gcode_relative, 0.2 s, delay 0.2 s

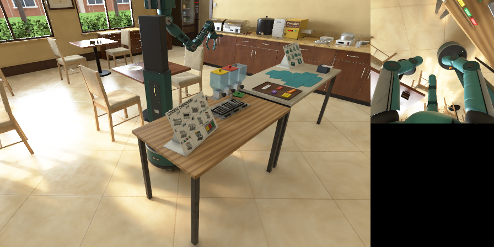R 507 -252 1142, 1 0 -100, -99 10 -1, 48, tips 0 -32 152, 28 16 152, -28 16 152. Base. Camera -1633 -1147 1613, 75 43 -51, 49 -87 -2

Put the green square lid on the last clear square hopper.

G91 G1 X-0.4 Y-0.2 Z-0.6 A-0.1 B0.1 C-0.5 S48.7
M100 (base) 46.6 -2.2 -5.9
